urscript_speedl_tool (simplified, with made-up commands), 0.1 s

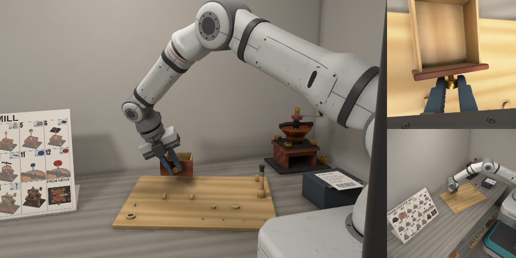R -68 403 1062, 40 89 20, 91 -40 -6, 17. Base. Camera 488, -1 26 97, 100 3 0

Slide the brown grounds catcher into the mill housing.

speedl(in_tool([0.008, 0.224, 0.069, 0.03, 0.02, -0.06]), a=5)
rq_move(232)
set_base([0.000, 0.000, 0.00])
